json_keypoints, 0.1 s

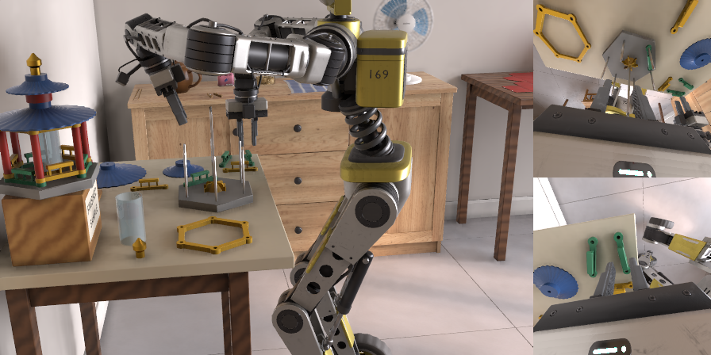R 307 -100 859, 0 0 -100, -91 -42 0, 26. L 365 248 1014, -32 -12 -94, 36 -93 0, 37. Base. Camera -168 1593 1358, 23 -92 -33, -97 -23 -2
{"right": {"points": [307.0, -100.5, 979.2, 328.3, -90.7, 859.3, 286.6, -110.0, 859.1]}, "left": {"points": [403.0, 262.6, 1126.3, 375.1, 221.1, 1013.5, 354.3, 274.4, 1013.6]}, "base": [0.0, 0.0, 0.000]}

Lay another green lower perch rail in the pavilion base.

{"right": {"points": [306.2, -100.3, 976.9, 327.4, -90.8, 857.0, 285.7, -110.2, 856.9]}, "base": [-0.2, 0.0, 0.000]}
